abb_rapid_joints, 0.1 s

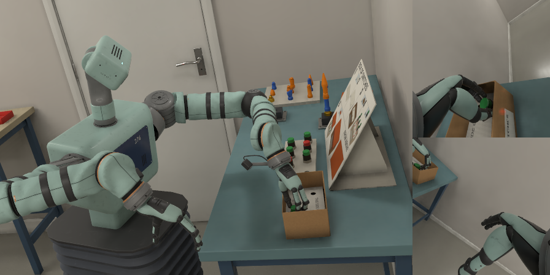R joints 110 108 -88 127 108 -73 62, 441 -331 218, 0 0 -100, 100 9 0, 81, tips 13 -10 103, 18 89 104, 4 90 105. L joints 80 46 -64 98 80 -73 61, 560 43 75, 1 -2 -100, -84 54 -2, 23, tips 12 -21 105, 18 -57 106, 3 -57 105. Torso joints 232. Base. Camera 1001 -1043 823, -48 78 -39, 88 44 -19
T_ROB_R: MoveAbsJ [109.9,108.0,-87.5,127.0,108.5,-72.6,61.8], vmax, fine, tool0;
T_ROB_R: g_MoveTo 80.6;
T_ROB_R: Set_thumb [12.9,-10.4,103.1];
T_ROB_R: Set_index [18.0,89.3,103.9];
T_ROB_R: Set_middle [3.7,89.9,105.0];
T_ROB_L: MoveAbsJ [79.8,46.0,-64.5,98.5,79.9,-72.6,60.9], vmax, fine, tool0;
T_ROB_L: g_MoveTo 23.4;
T_ROB_L: Set_thumb [12.2,-21.2,104.8];
T_ROB_L: Set_index [18.0,-57.0,105.6];
T_ROB_L: Set_middle [2.9,-57.4,105.0];
Set_torso [231.7];
Set_base [0.0,0.0,0.0];

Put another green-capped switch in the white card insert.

T_ROB_R: Set_thumb [13.0,-10.6,103.0];
T_ROB_R: Set_index [17.9,89.3,103.8];
T_ROB_R: Set_middle [3.6,90.1,105.0];
T_ROB_L: g_MoveTo 32.8;
T_ROB_L: Set_thumb [12.2,-16.3,104.8];
T_ROB_L: Set_index [18.0,-61.7,105.6];
T_ROB_L: Set_middle [2.9,-61.9,105.0];
Set_base [0.1,-0.2,0.0];
